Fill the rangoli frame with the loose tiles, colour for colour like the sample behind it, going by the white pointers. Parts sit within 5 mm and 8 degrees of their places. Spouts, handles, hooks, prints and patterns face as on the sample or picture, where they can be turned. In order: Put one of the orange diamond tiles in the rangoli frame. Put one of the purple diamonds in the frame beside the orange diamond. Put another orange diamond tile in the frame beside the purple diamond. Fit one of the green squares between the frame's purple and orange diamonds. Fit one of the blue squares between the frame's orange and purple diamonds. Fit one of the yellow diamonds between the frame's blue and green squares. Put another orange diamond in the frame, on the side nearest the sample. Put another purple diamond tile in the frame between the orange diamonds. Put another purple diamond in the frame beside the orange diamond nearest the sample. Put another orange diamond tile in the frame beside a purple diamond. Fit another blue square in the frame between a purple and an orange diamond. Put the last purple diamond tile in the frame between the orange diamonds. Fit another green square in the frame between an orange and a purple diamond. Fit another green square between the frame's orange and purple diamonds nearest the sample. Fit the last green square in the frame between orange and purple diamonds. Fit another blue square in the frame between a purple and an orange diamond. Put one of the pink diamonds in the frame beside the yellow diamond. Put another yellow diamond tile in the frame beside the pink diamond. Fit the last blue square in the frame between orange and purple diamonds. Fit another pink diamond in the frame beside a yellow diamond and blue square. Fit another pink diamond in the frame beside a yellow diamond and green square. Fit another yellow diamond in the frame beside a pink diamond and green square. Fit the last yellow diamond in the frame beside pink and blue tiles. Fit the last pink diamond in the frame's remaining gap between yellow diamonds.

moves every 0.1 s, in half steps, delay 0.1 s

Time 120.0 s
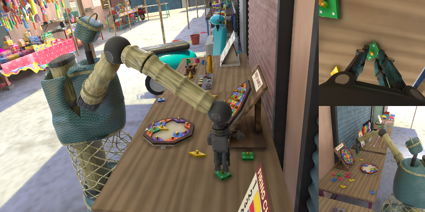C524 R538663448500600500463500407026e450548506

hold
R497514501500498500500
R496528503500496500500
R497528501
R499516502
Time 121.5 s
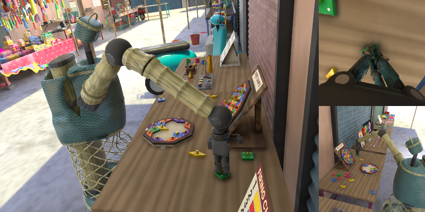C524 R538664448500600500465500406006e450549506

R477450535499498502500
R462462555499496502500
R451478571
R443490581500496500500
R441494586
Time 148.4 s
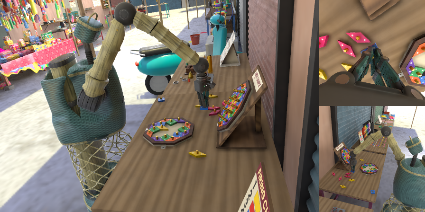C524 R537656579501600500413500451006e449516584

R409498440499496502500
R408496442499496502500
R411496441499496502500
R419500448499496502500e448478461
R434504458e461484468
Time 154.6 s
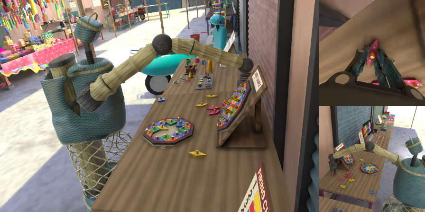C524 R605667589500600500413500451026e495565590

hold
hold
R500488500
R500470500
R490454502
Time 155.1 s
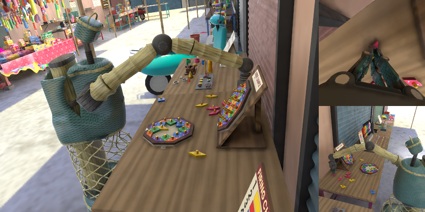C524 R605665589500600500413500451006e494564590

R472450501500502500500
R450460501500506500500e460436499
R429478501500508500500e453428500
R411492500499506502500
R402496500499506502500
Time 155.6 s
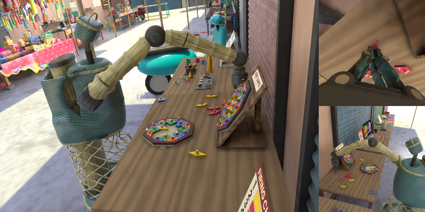C524 R593656589501600500411501455006e483547591

R400496497499508502500
R398498491501508503500
R397498489501508503500
R397498486499508502500
R398498482499506502500
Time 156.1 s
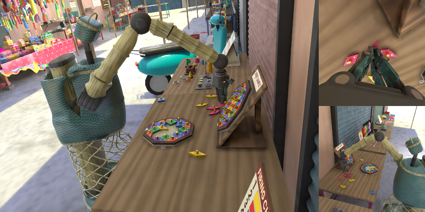C524 R565656587501600500408501461006e466529593

R399498481499506502500
R401498477501508503500
R400498474501508503500e442458485
R402498471499508502500e441460482
R404498467499508502500e442464485
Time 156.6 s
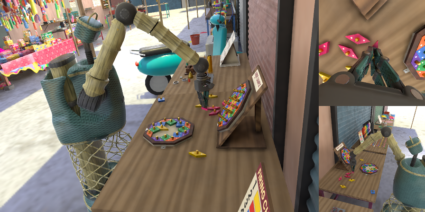C524 R537656581501600500405501468006e449516590

R405498465499508502500
R404498463499508502500
R406498459499506502500
R408498456500506500500
R409498454499508502500
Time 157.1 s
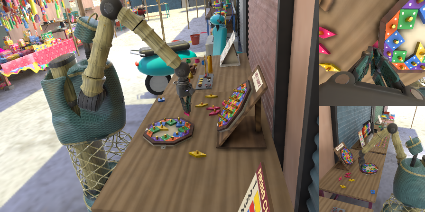C524 R511656571501600500403501474006e433507585

R410498452499508502500
R415498455499508502500
R428500457499506502500
R448508466499506502500
R468520479
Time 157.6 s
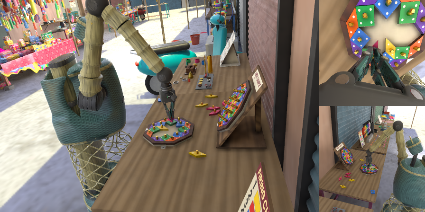C524 R488657559501600501402501481006e421503579

R485526490
R496520495
R498512499
R499508502
hold
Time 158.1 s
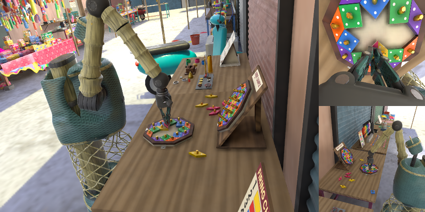C524 R485662557500600500402500482006e424504578

R502502501500502500500
R500500500
hold
hold
R500498500500494500500
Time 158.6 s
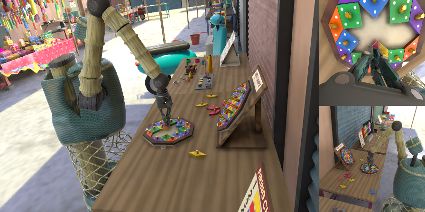C524 R485662557500600500402500483006e425504578

R500500500500486500500
R500502500498486499500e499500481
R500504500498492499500
R500506500
R500508500
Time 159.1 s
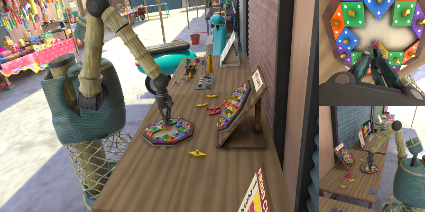C524 R485663557500600499403500474006e425504575

R499508502
R498508504500502500500
R497508505
R498508504
R499508502500500500510
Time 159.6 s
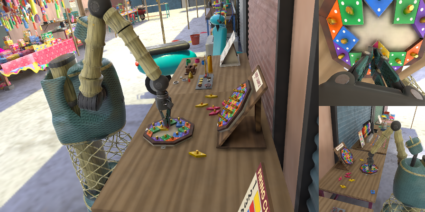C524 R485666558500600499403500475006e427505575

R500504500502500501509
hold
hold
hold
hold
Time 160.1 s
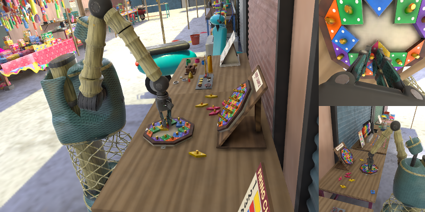C524 R485666558500600500403500475015e428505574

hold
hold
R499480502
R501460503499500497511
R512456516499496497500
R527468530500488500500
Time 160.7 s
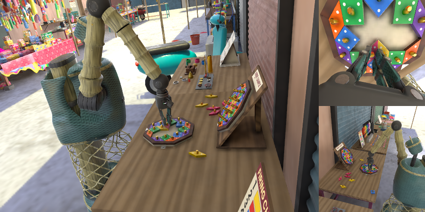C524 R485661558501600500403501475020e422503576

R547486548499482502500
R558496562502478501500
R565500573502476501500
R570502578500476500500
R572502581501478498500
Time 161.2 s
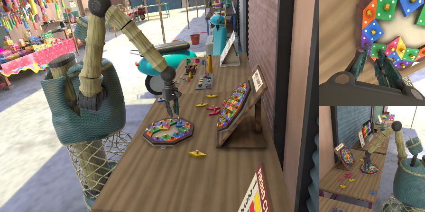C524 R500658574500600499410500457026e429506584

R572500581503478499500
R573500580503476499500
R573502580501476498500
R572502581501476498500
R572500581502476501500
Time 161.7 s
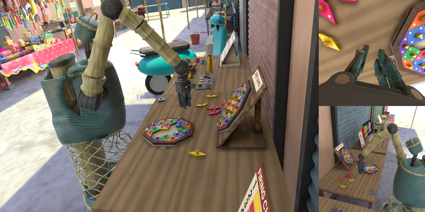C524 R519658595500600499421500439026e442512592

R574500578503478499500
R574502578501478498500
R570502580501476498500e548534521
R572500581501476498500e550536517
R572502577501478498500
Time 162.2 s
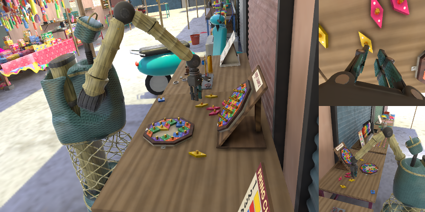C524 R539657617500600499437499423026e455521600

R572502577503478499500
R570500578503476499500
R566500571501476498500
R556502561501478498500
R543502550501480498500
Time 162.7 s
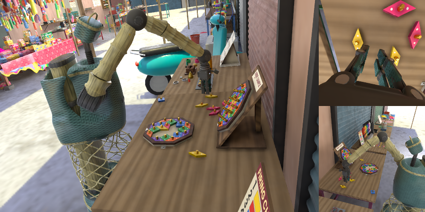C524 R559657638500600499455499411026e468533606

R531512532501484498500
R517520518501490498500
R507520508
R501512503500498500500
hold
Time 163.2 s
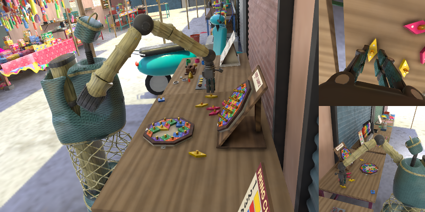C524 R565661644500600500465500407026e473538609

hold
hold
R498516499501498498500
R498530499
R498530499502498501500
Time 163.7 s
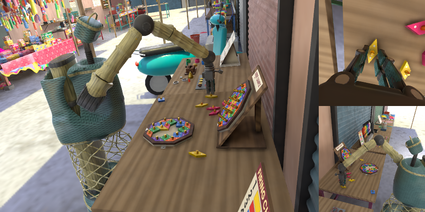C524 R564665644501600500466500406026e474539609

R500518500
hold
R500500500
R500500500498500499474
R500500500
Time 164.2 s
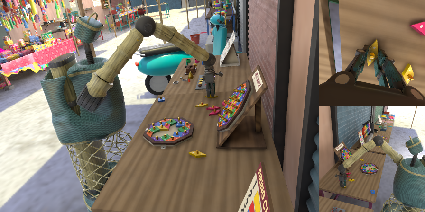C524 R565667644500600500466500406025e475540608

R499498502500500500500
hold
R500496500
R500480500
R497462496500498500500
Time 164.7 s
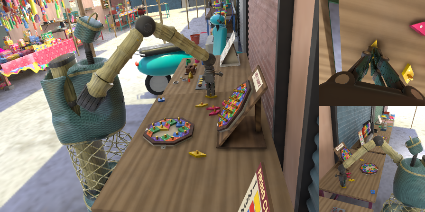C524 R564666644500600500466500406006e474540608

R488452484500492500500
R477454472500484500500
R462468453500476500500
R450484437500472500500
R444494427500470500500e471464423
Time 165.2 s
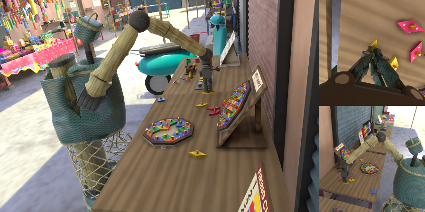C524 R556656634501600500483500401006e466530598

R439496422499470502500
R438498422499470502500
R436498421499468502500
R436500421500468500500
R436500421499470502500
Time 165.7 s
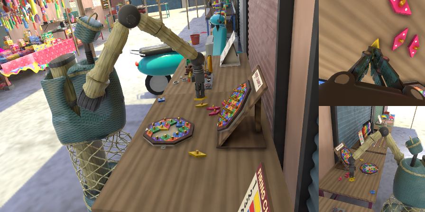C524 R539656613501600500513500401006e456521576

R438498422499470502500
R436498421499470502500
R437498419500470500500e453488414
R438498420500470500500e451492413
R437500419499468502500e448494418
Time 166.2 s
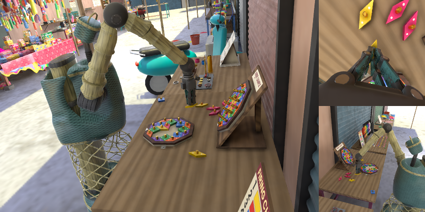C524 R522656591501600501541501409006e443517553

R436498421497468501500e445496421
R436498421497470501500
R436498421499470502500
R438500422499470502500
R438498422499470502500
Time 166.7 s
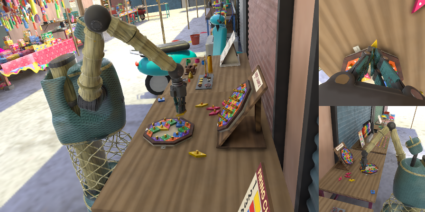C524 R504657569501600501566500425006e426517530

R444500430497470501500
R454504442497472501500
R470514459497480501500
R484524475499486502500e495514475
R494522490e509512487
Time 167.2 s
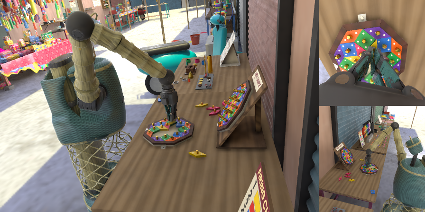C524 R493660556500600501581500442006e415521516

R499516497e511504497
R500510500e508500502
Re504500502
hold
R499500502
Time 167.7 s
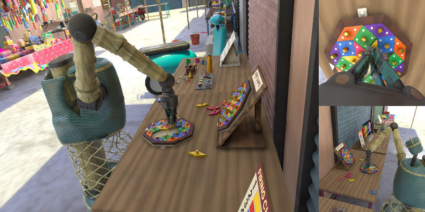C524 R493662555500600500582500442006e417522516

hold
hold
hold
R502502501
R502504501498498499500
R501506503
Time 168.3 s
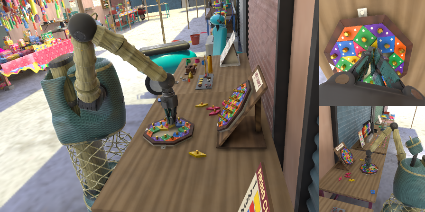C524 R493663555500600500582500442006e418521516

R499508502500500500500
R499510502500502500500
R500510504
R501510507500502500500
R500508504500502500510
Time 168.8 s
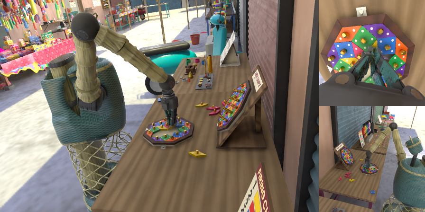C524 R493665556500600500582500442006e421521518

R499504502500500500509
hold
R500500500
hold
hold
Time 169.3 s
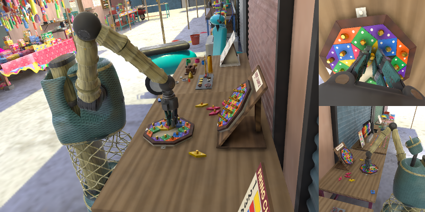C524 R493666556500600500581499442015e421521519

hold
R499480502
R500460504502500501511
R496456520
R493468539500502500500e488486514
R492484566e508482536
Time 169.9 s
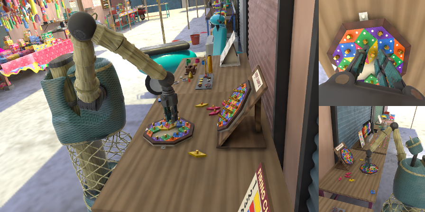C524 R492659559500600500581500442026e416519519

R489496585500502500500e525478554
R487500597500504500500e533478565
R485500605
R485500610502502501500
R485500610502504501500
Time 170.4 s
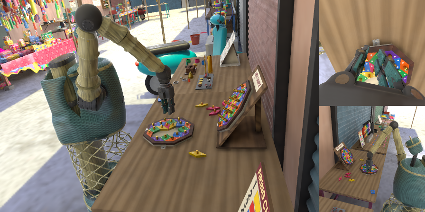C524 R489658584500600499580499440026e424512538

R485500610
R483500609503502499500
R483502609503502499500e527492573
R483502609502504501500e527494573
R486500608
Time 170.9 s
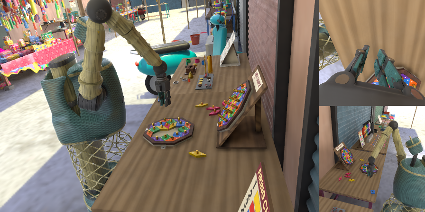C524 R485658613501600499578499437026e431509562

R485500610502502501500
R485500610503504499500
R484500607
R485500605502502501500
R486500599502502501500
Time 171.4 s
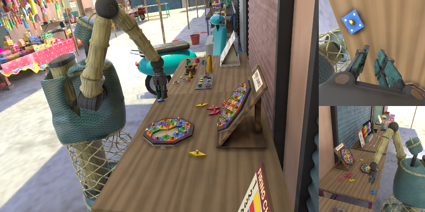C524 R480658642501600499576499435026e435508585

R488500586502504501500
R490502570e511508540
R493514546503502499500e517512532
R498528526e518512530
R500524513e514508521
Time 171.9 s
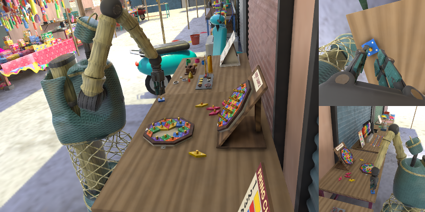C524 R478660660501600499575499433026e437510599

R500512504e507506508
R501504498e504502502
Re503500499
R500500500
hold
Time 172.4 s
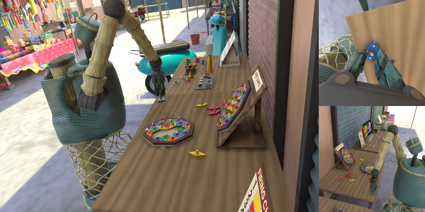C524 R478663661501600500574499433026e439511600

R500502500
R498516499500498500500
R499528497
R501526498502498501500
R500516500
